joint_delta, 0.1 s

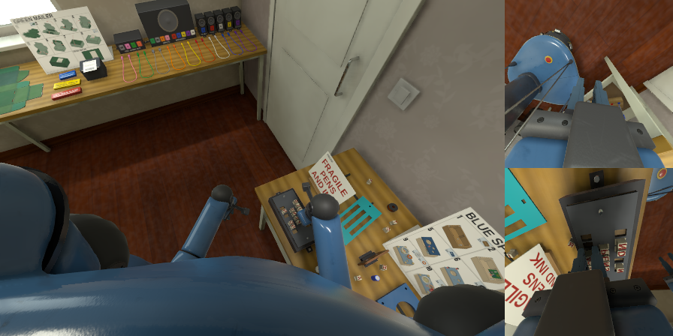R joints -15 -16 126 -3 -101 161, 353 -151 836, 16 0 -99, -55 83 -9, 13. L joints -10 -11 98 0 -86 79, 356 167 698, 0 0 -100, 93 -36 0, 20. Torso joints 677. Base. Camera 97 12 1586, 50 9 -86, 17 -98 0

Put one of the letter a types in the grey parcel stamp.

R497496501499504503498 B500500500
